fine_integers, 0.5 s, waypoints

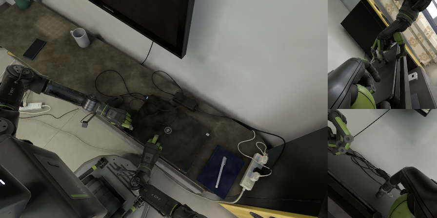R 383 -46 45, 52 23 -82, 75 32 57, 40, tips 17 17 108, 21 59 126, 4 83 125, -10 40 66, -22 39 60. L 360 103 38, 16 -53 -83, -26 79 -55, 24, tips 16 -20 106, 17 -74 107, 6 -44 75, -10 -40 66, -21 -39 60. Camera 257 -230 1029, 28 25 -93, 67 -74 0
38273,-4568,4472,14971,22712,7169,3964,1664,1662,10835,2069,5943,12555,405,8310,12528,-985,4034,6645,-2157,3908,5982,35962,10302,3831,-4526,28982,-8711,2431,1617,-1954,10634,1666,-7403,10722,614,-4367,7478,-999,-4011,6640,-2079,-3884,5972

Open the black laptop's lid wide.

38174,-4400,4671,14995,22754,7127,3643,1602,1964,10598,2067,5936,12555,411,8266,12461,-1071,4039,6597,-2115,3909,5939,35939,10205,3435,-4518,28972,-8708,2452,1628,-1880,10594,1629,-7392,10733,615,-4369,7489,-1011,-3950,6599,-2040,-3885,5970
